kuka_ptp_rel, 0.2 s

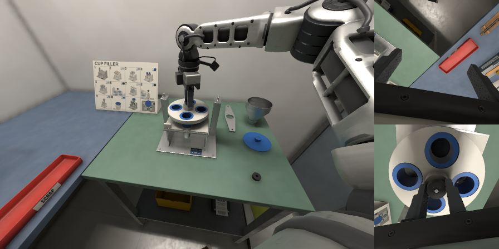R joints 118 32 -118 79 -65 84 137, 520 -197 212, 0 0 -100, -99 14 0, 29. L joints -14 143 63 94 -32 111 -127, 288 184 475, 0 0 -100, 0 100 0, 110. Torso joints 425. Base. Head -22 40. Camera 119 -31 458, 71 -28 -64, -37 -93 0

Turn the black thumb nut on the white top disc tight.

R: PTP_REL {A1 -0.02, A2 0.02, A3 -0.03, A4 0.02, A5 -0.09, A6 -0.12, A7 0.09}
R: GRIP(38.7)
